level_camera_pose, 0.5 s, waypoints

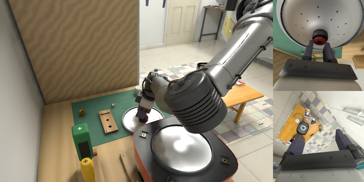R 118 147 1209, -8 100 -5, -97 -7 22, 94. L 18 514 605, -33 94 6, -18 0 -98, 31. Base. Camera 558, 0 55 84, 100 1 0
R529537552492600495403493522094 L504628401467594506482500402031 B500500500

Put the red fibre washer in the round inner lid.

L504630401467594506483500402042
